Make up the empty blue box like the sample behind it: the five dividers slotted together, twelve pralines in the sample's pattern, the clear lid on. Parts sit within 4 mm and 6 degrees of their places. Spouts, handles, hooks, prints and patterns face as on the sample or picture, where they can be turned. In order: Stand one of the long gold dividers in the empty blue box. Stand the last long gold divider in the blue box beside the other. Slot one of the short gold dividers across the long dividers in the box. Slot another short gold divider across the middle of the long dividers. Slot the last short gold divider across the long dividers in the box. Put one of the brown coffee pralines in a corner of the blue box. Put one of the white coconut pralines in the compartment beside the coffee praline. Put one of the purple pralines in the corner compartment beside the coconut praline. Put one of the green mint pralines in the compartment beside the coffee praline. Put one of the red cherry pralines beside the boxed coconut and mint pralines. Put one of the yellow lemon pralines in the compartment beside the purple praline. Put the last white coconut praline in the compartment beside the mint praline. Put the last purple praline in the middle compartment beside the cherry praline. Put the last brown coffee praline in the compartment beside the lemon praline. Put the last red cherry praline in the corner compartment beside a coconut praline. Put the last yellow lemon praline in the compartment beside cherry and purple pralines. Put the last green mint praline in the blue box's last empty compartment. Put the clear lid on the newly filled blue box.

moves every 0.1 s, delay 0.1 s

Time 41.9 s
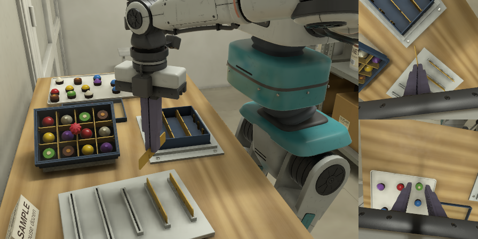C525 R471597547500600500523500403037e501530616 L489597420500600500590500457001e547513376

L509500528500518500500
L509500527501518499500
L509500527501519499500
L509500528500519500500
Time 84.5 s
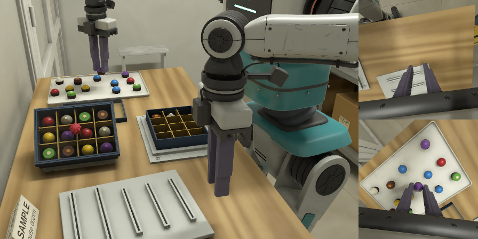C525 R440599549498600502582503443027e488527605 L519597385500600500523500403028e590525362

R538498465501512500500
R538500465501512501500
R538501464501512501500
R538501464501512500500
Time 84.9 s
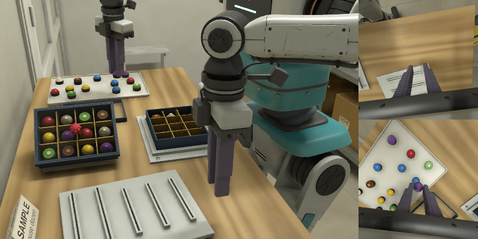C525 R456598533497600505571506430027e483524599 L519597385500600500523500403028e590525362

R538500464501512500500e482489472
R538500465501512500500
R537500465501512501500
R538500465501512501500
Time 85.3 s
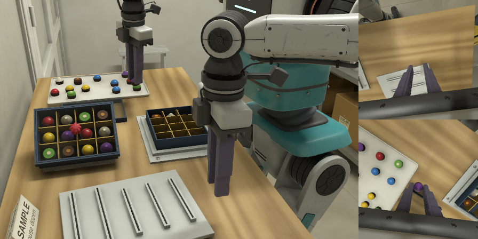C525 R473598518496600508557508418027e474519584 L519597385500600500523500403028e590525362

R538500464501512500500
R538500464501512500500e487490449
R538500465500512501500
R538501465500512501500
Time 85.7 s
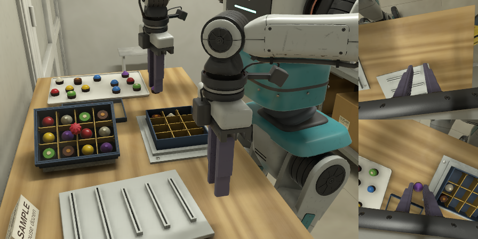C525 R487598504496599511544511411027e469516568 L519597385500600500523500403028e590525362

R537502465501512500500
R532505469501511500500
R524511478500509500500
R514515487500505500500
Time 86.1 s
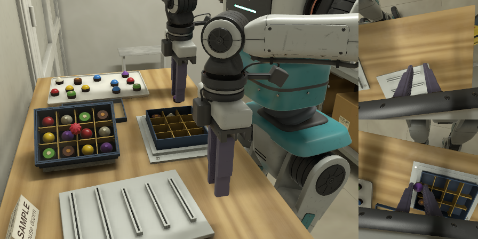C525 R503599489497599513527514405027e468515543 L519597385500600500523500403028e590525362

R505516495500502500500
R500513499
hold
R500501500499500500500
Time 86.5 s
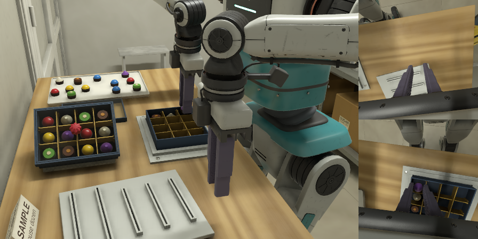C525 R506606486497599514523514404027e468518537 L519597385500600500523500403028e590525362

R500500500
hold
R500500501500500500511
hold
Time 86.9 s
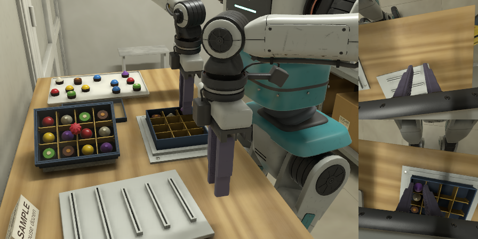C525 R506606486497599513522513403027e468518537 L519597385500600500523500403028e590525362

R500500500
hold
hold
hold
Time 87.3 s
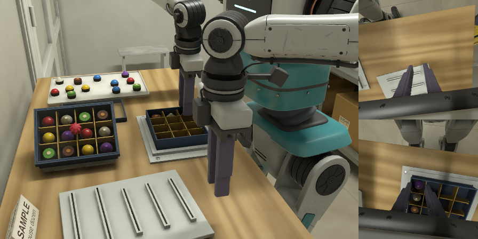C525 R506606486497599513522513403038e468518537 L519597385500600500523500403028e590525362

R499495502
R496487505e500490510
R487485514499500500500e499488525
R477489527498500499500
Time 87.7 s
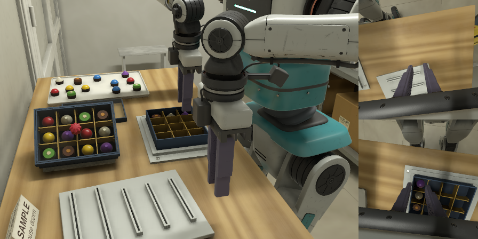C525 R504602489497599512522513403038e468515543 L519597385500600500523500403028e590525362

R470494537498500499500
R467497540498500499500
R468499541498500500500
R468500542498500500500
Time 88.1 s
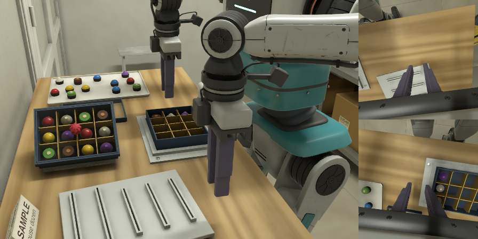C525 R490600506498600508523508403038e470517570 L519597385500600500523500403028e590525362

R470500543498500500500e521506561
R471501544498500500500
R472500544498500500500
R473501545498500499500
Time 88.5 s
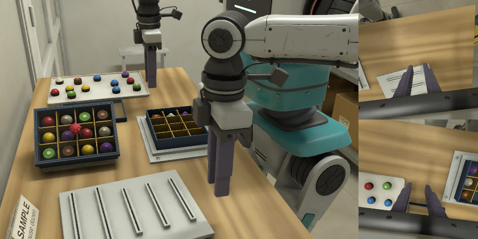C525 R477600525499600504523504403038e481522597 L519597385500600500523500403028e590525362

R474503544
R477507542499501500500
R482513533498501500500
R489519521499500500500
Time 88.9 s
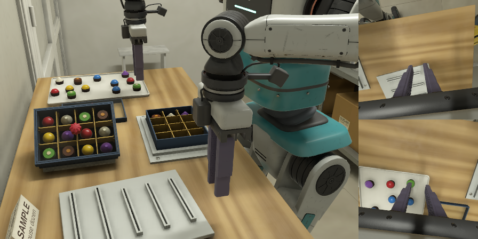C525 R468602541500600501522501402038e492527609 L519597385500600500523500403028e590525362

R494516510
R497507504
R499501501
hold
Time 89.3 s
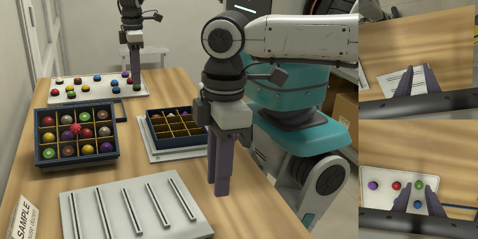C525 R466607545500600500523500403038e496530613 L519597385500600500523500403028e590525362

hold
R500507498
R500512497
R500509498
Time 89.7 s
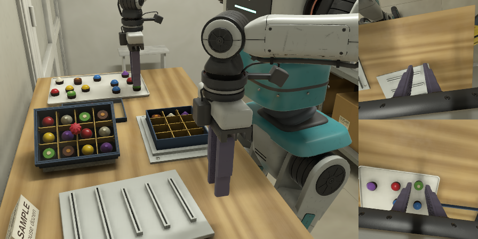C525 R466610545500600500522500403038e495531613 L519597385500600500523500403028e590525362

hold
R500500500
hold
R500500500499500500497
hold
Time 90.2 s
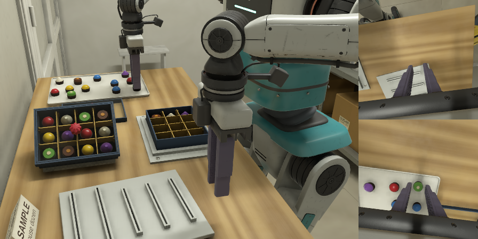C525 R466611544500600500522500403038e495531613 L519597385500600500523500403028e590525362

R500500500500500500500
hold
R500500500500500500497
hold
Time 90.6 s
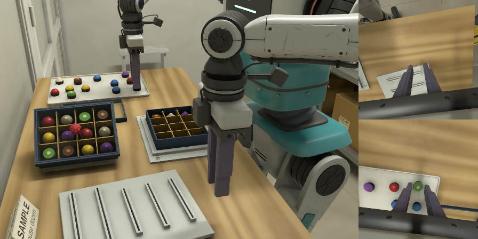C525 R466611544500600500522500403032e496531613 L519597385500600500523500403028e590525362

R500500500500500500497
hold
R500500500500500500497
hold
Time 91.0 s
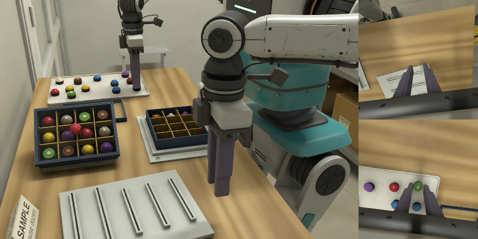C525 R466611544500600500522500403026e496531613 L519597385500600500523500403028e590525362

R500500500500500500497
hold
R500498500
R501487499e501493500
R501475496
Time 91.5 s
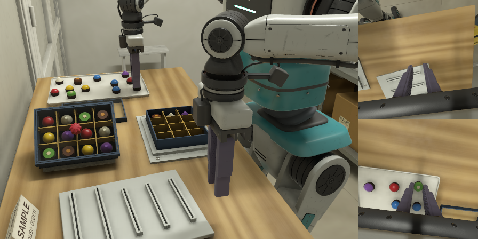C525 R466609544500600500522500403025e496530613 L519597385500600500523500403028e590525362

R504472487
R507476477
R510483466
R513490458
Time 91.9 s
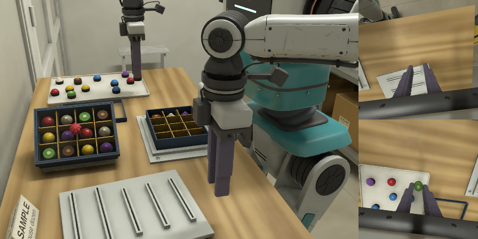C525 R469598535500600500522500403025e490525607 L519597385500600500523500403028e590525362

R514495453
R515498451
R515500451e473486452
R515500451
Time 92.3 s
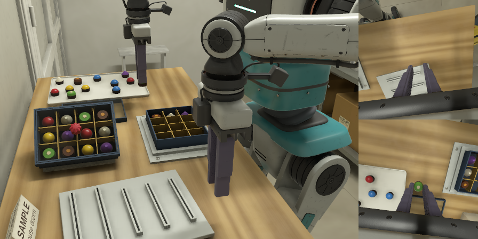C525 R475597514500600500522500403025e476519588 L519597385500600500523500403028e590525362

R515500451
R515500450
R515500451
R515500451e493495447
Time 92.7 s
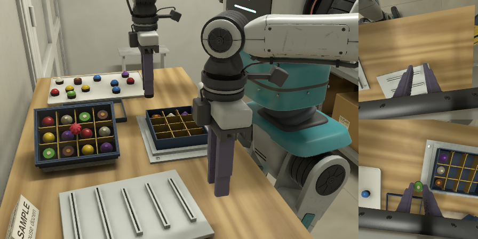C525 R481597495500600500522500403025e470517570 L519597385500600500523500403028e590525362

R515503452e497496448
R513506455
R510513466
R506517479
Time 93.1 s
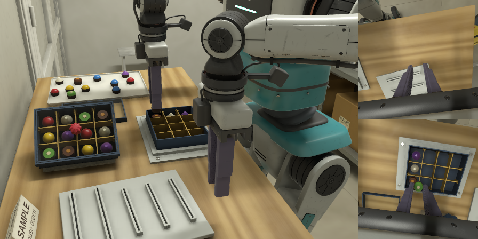C525 R487600473500600501522501403025e468517544 L519597385500600500523500403028e590525362

R503519491
R501516498
R500510500
hold
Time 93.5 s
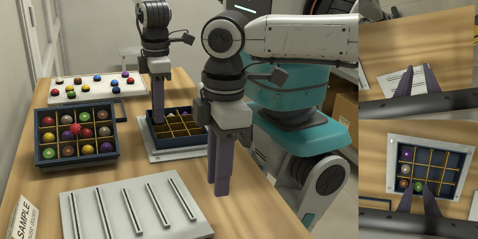C525 R488606471500600500522500403025e467520541 L519597385500600500523500403028e590525362

hold
hold
R499500501
hold
hold
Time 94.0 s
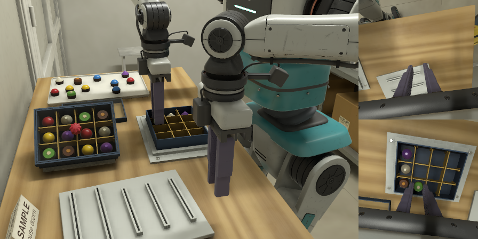C525 R488607471500600500522500403025e467521541 L519597385500600500523500403028e590525362

hold
R500500500500500500512
hold
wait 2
R499495502
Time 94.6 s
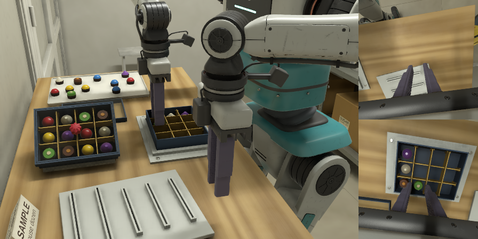C525 R488607471500600500522500403037e467521541 L519597385500600500523500403028e590525362

R498486506
R494482518
R489486533e500490536
R485493544e501494548
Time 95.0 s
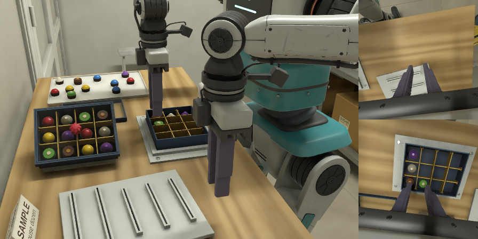C525 R485601479500600499522499403037e467517551 L519597385500600500523500403028e590525362

R484498548e504498551
R484500549
R484500549
R484500549
